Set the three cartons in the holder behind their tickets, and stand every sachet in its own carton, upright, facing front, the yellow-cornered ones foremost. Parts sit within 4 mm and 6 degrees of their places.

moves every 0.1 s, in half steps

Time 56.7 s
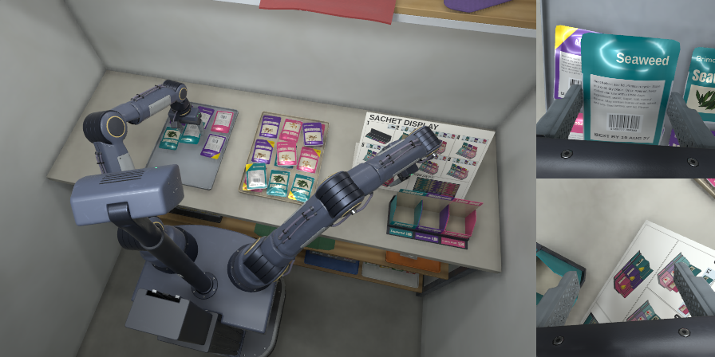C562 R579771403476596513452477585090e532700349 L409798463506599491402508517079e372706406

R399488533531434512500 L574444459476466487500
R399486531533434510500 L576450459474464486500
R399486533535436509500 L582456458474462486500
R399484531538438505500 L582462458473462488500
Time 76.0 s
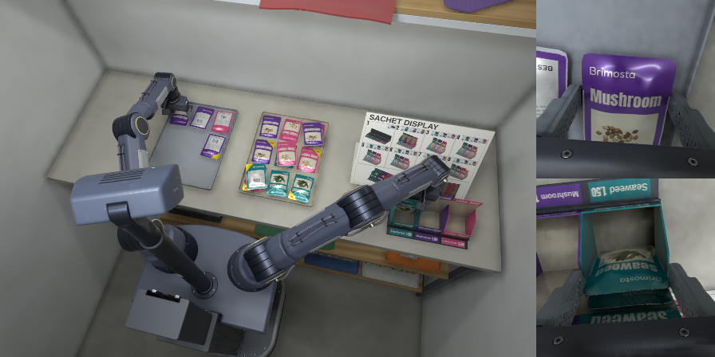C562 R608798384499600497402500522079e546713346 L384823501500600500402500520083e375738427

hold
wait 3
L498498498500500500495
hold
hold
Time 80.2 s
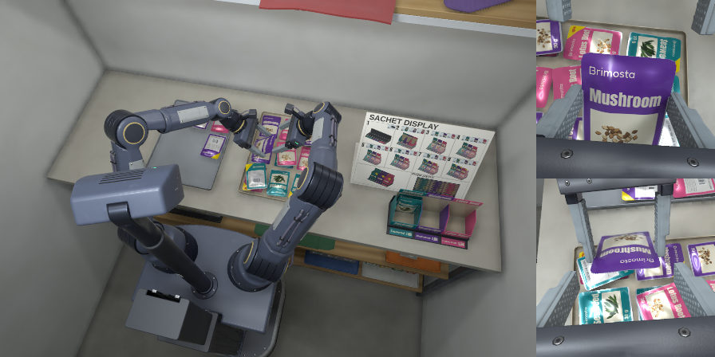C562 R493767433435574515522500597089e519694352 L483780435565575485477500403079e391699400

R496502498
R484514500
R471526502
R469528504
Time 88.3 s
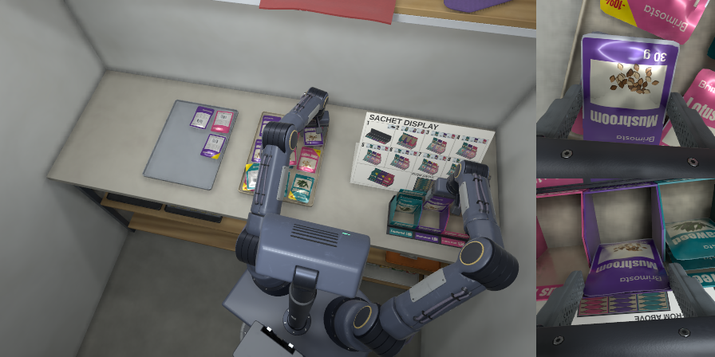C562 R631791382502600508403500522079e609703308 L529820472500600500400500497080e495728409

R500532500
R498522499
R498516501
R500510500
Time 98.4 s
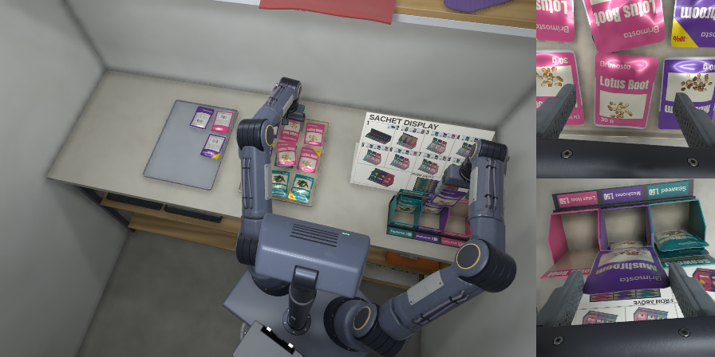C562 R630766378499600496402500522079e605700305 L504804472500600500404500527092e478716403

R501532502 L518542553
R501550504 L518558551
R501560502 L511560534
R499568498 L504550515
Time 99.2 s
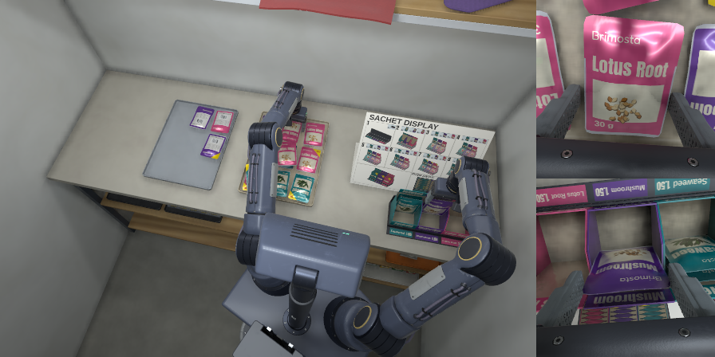C562 R630791379499600497402500522079e609705310 L508822483500600500404500527084e484734413

R501532498 L499502498500500500490
R499524498
R500516500
R499510498
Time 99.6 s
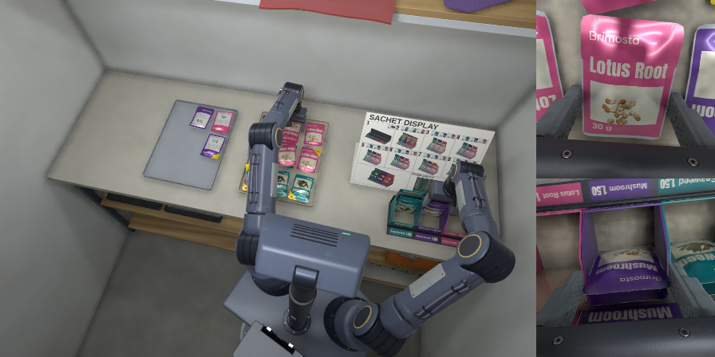C562 R630797380499600497402500522079e610707312 L508823483500600500404500527080e484735413

R499508498
hold
hold
hold
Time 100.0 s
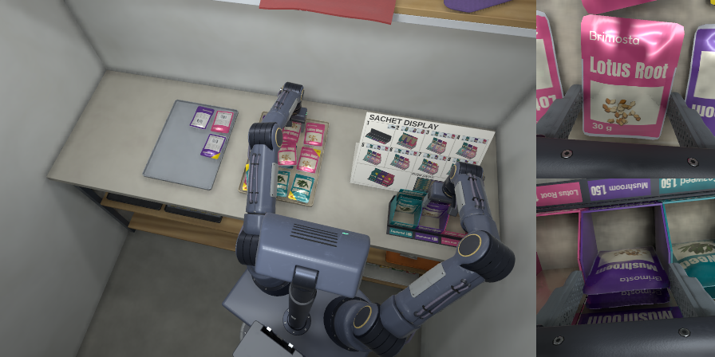C562 R630799380499600497402500522079e611707312 L508823483500600500404500527079e484735413

R499500498500500500503 L499476498
L501452496
R499498498 L504426491
R499494498 L511414480498496499500
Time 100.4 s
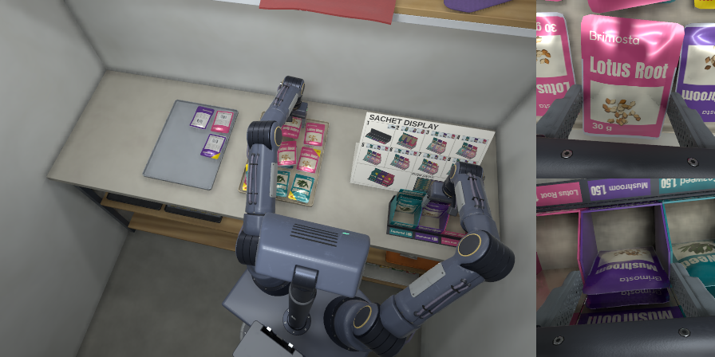C562 R630798380499600497402500522082e611707313 L508812482500600500404500527079e484730411

R499478498 L528414457495486495500
R499460498 L545422434490478492500
R499442496 L556438415487472491500e495444464
R497432497502506501507 L562454407485468489500
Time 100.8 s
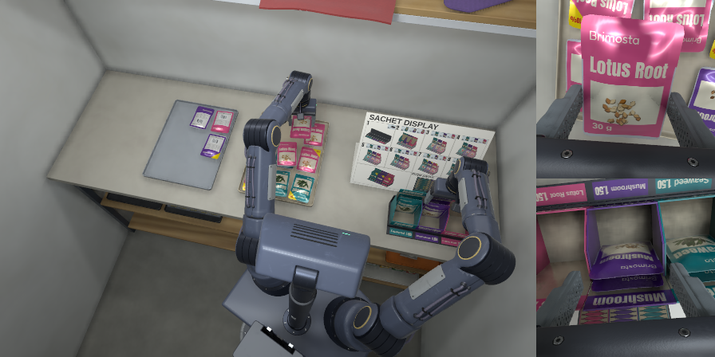C562 R630789380499600497403500522089e609705311 L518797467506600493401507510079e483717404

R481434497504528507500 L568466404483468490500
R464444495504550515500 L572472403482466488500
R453458494506564521500e494486477 L574478402482464488500
R453472494504570524500e495486474 L572482403480466489500
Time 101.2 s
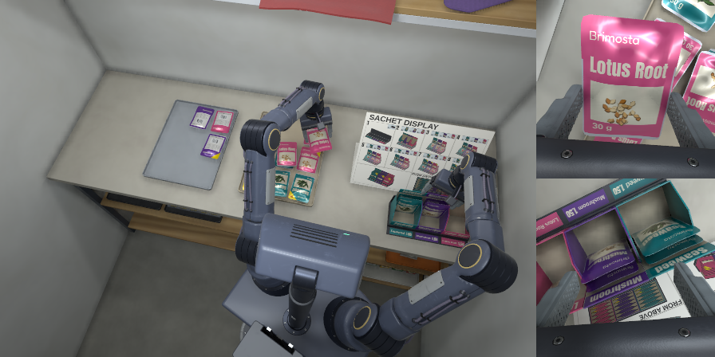C562 R623778379488599503418488557089e606701305 L533792447517597484403515483079e483707396

R454480498503570526500e494486479 L572484403479466489500
R451480501501570527500e492486479 L574484402479464489500
R451482501499570529500 L574486404479464489500
R451482501496568532500 L576486404477466490500
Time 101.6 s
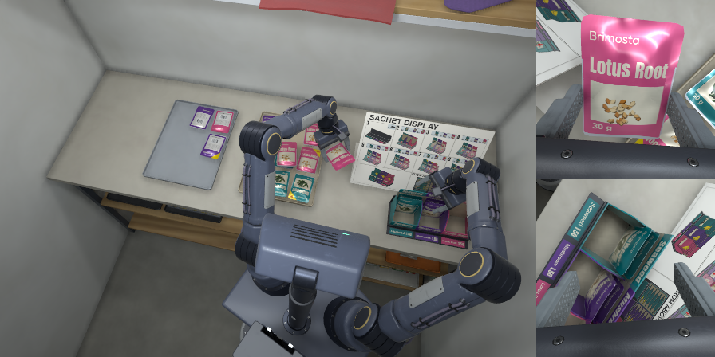C562 R612775379472595514462475589089e605697300 L550789426530592475412517455079e483702390

R452482500495566535500 L575488406475466490500
R453482502493566535500 L575488408475466490500
R451482502491566537500 L575488406475466490500
R451480502490562540500 L575488406473468491500
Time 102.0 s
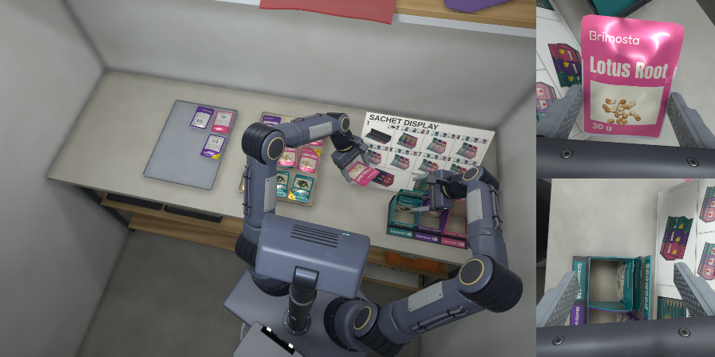C562 R602771380457586526515478596089e603695295 L566787407543584468427511432079e485699386

R455480503488558540500 L569488416473470493500
R458480505488554540500 L563490424476472494500
R464482503488542534500 L550492439482478494500
R473486501491530527500 L537492453486486495500
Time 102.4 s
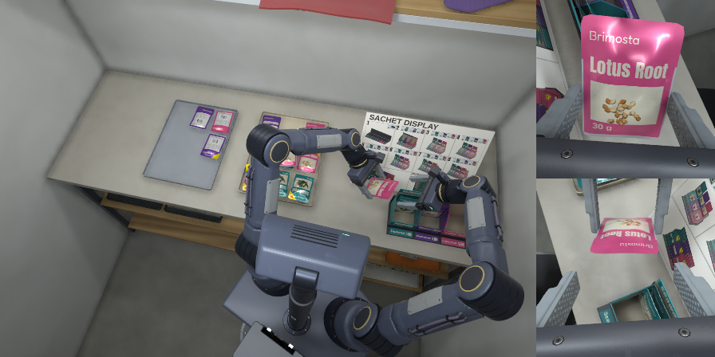C562 R594767381446576536553496585089e601693292 L579785392553577464442502419079e489697384

R484492500495516514500 L518494475491492496500
R494498500499506504500 L506498490
hold
hold
hold
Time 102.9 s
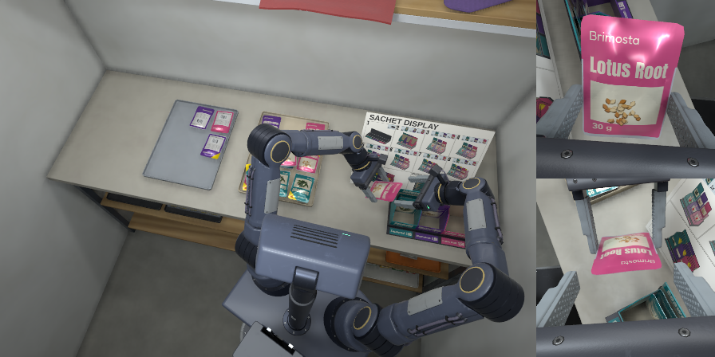C562 R593767381445574538557500582089e601693291 L581785390555575463444500417079e489698384

hold
L496498499
hold
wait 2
R487512505
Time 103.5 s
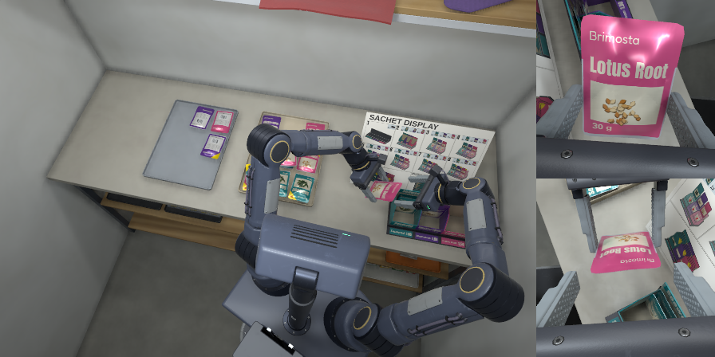C562 R593767381445574538557500582089e601693291 L580785390555575463444500417079e489698384

R476526512
R473530515
R477526514499500498500
R484516508499500498500
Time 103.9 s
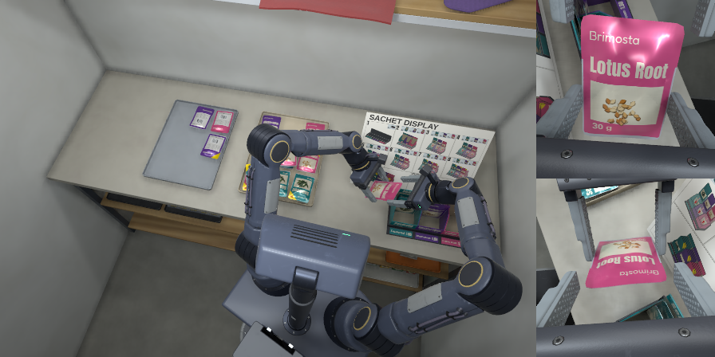C562 R588773385445574538557500582089e601694295 L580785390555575463444500417079e489698384

R488510503500500500488
hold
R498502501
hold
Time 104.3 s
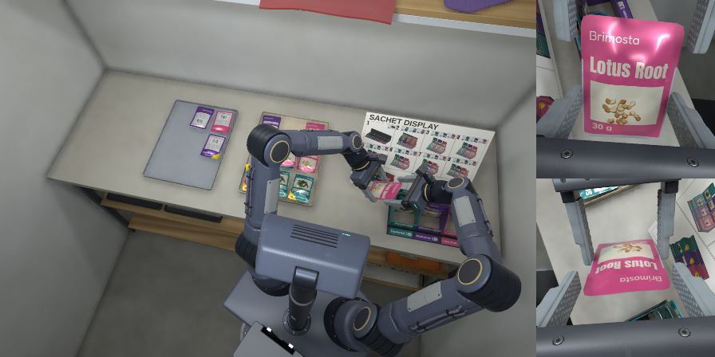C562 R587774385445574538556500583080e602694296 L580785390555575463444500417079e489698384

R499498498
hold
L498500499500500500513
hold
hold
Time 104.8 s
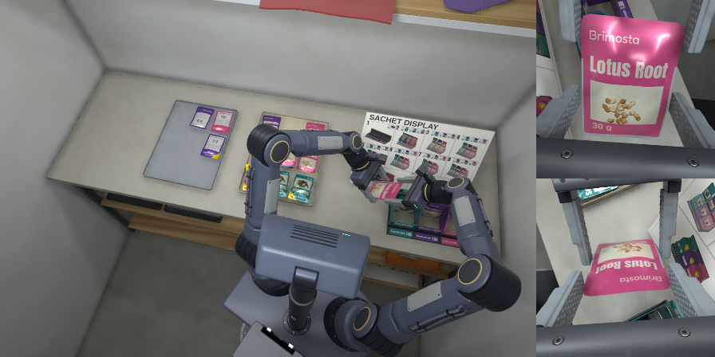C562 R587774385445575538556500583079e602694296 L580785390555575463444500417092e489698384

hold
R501494498 L498494501
R515476488499498498500 L486478508
R535456474501494496500 L470464520502502499500
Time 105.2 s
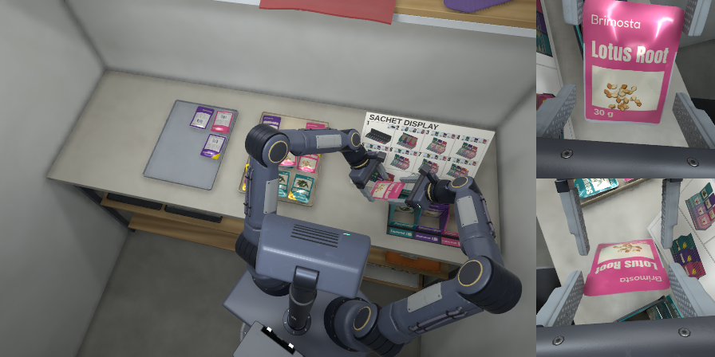C562 R590771384445575537556499583079e601694295 L578782391555575463444500417092e488697383

R552448462507480486500 L450468538511510501500
R566450454511464472500 L435484558520518505500
R575458454513450463500 L427504577527528509500
R576470459515440461500 L427522585532534510500
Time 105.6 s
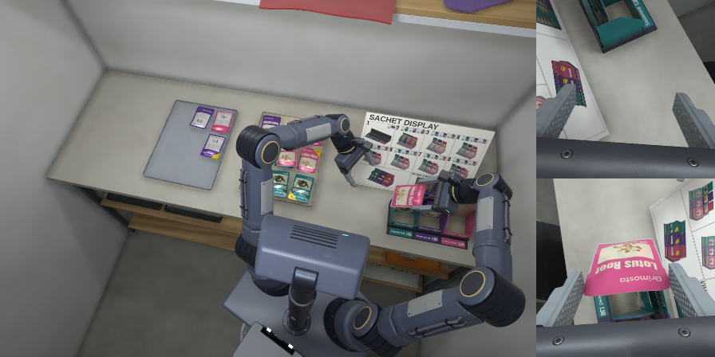C562 R604761375452583529528483594079e600692289 L565780405546583467431510428092e482695382

R578480465514436459500 L427534592534538512500
R575488472515434461500 L429536593534540512500
R571494479513432463500 L433538592532542512500
R573498485511432464500 L436538593533542514500e507528535
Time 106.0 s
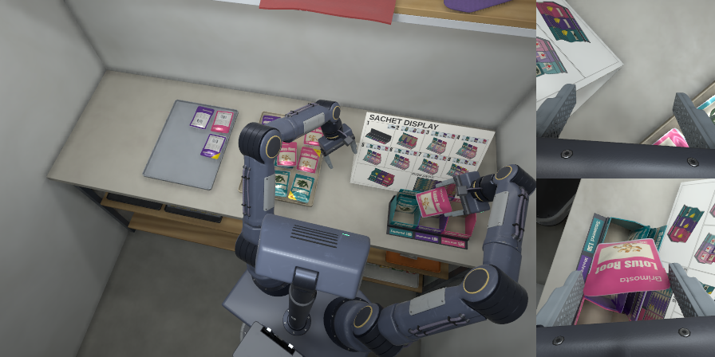C562 R621759369466592518473472592079e603694290 L550789425530593477412517456092e483699387

R577502492509430463500 L439540597531542515500
R574506499507432465500 L442538596527542516500
R578512506505430465500 L441540598525544518500
R578516513506430467500 L447538597523544517500
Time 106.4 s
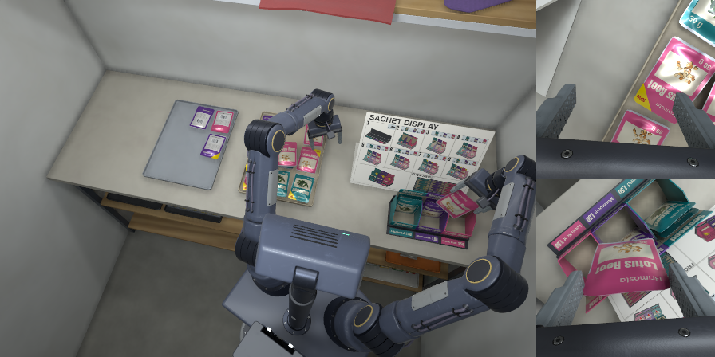C562 R638761370484598510426481564079e607698296 L537797447513599489401512489092e486706395

R575520518504432468500 L452536591521542515500
R570522521503438470500 L457532581518536514500
R555520521500450477500 L469524562514528513500
R544516517499462482500 L477516547511520510500
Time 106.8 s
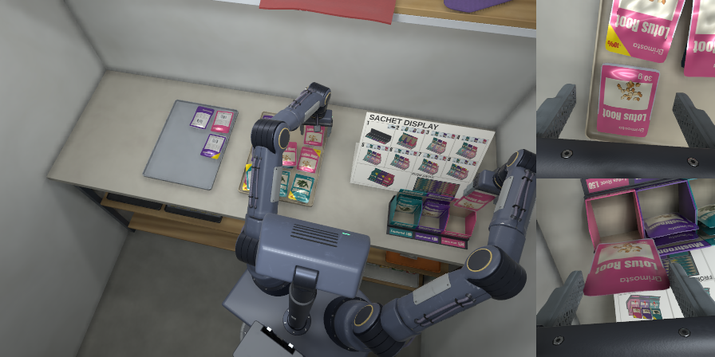C562 R651766375499600507404497527079e611703303 L529804463501600498401501515092e489715402

R523508510501480489500 L488508524505510505500
L495502505502504501500
hold
hold
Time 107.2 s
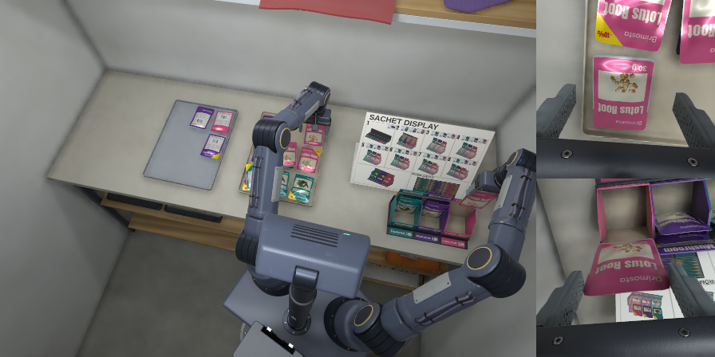C562 R653766376502600508402500522079e612704304 L528804465500600500402500518092e490717403

hold
hold
R498514499 L505520536500498500494
R498530499 L509542568
R501548502 L511560565
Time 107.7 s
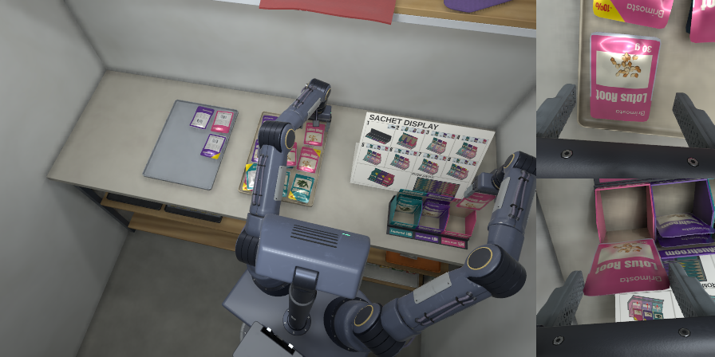C562 R653771376502600508402500522079e612704304 L530810474500600500402500518092e493725407

R501558502501500502500 L508560546
R499568498501500504500 L504548522
R502574499502500506500 L499532504
R502572501502500506500 L498520499
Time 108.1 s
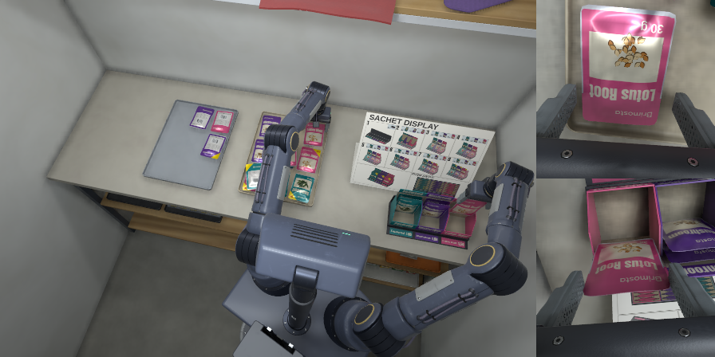C562 R654786377498600508402497522079e616708306 L531820479500600500402500518086e497736412

R501560502503500503500 L499512498
R500546500502500501500 L501506498
R500532500 L503500497
R498522499499500496500 L503500497
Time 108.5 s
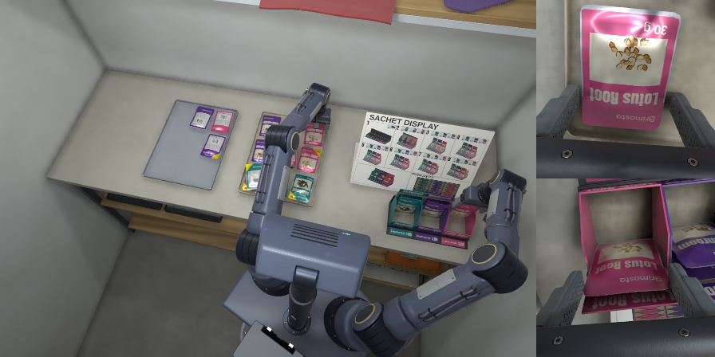C562 R654796377497600509402495522079e618712307 L531821479500600500402500518086e497737412

R496516499498500494500 L499504498
R496510501498500494500 L499508498
R498508501498500494500 L499508498
L499504498
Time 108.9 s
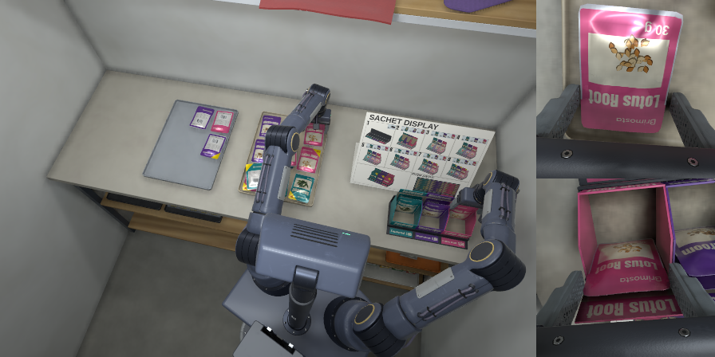C562 R654798378502600508402500522079e618712309 L531823479500600500402500518086e497738413

R498500499
hold
hold
L499500496500500500489
hold
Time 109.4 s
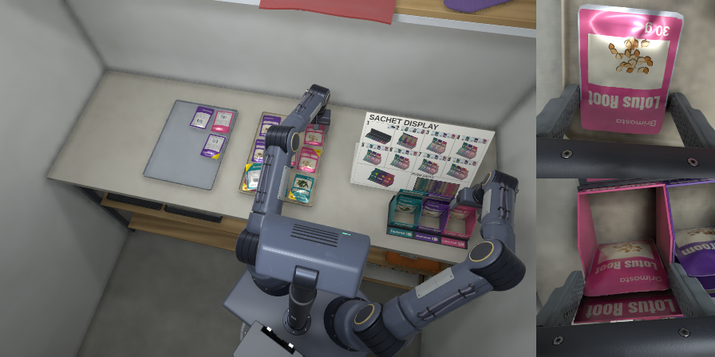C562 R654798378502600508402500522079e617711309 L531823479500600500402500517086e497738413

L499498498
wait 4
L499498498500500500495
hold
hold
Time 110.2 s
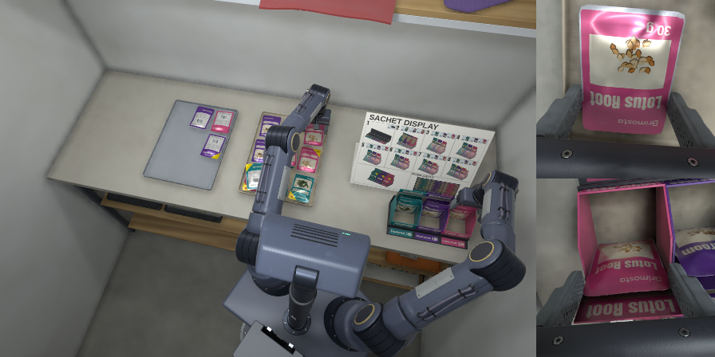C562 R654798378502600508402500522079e617711309 L531823479500600500402500518079e497738413

hold
R499500498500500500503 L499476496
L499452496
R499498496 L500428492500502500500
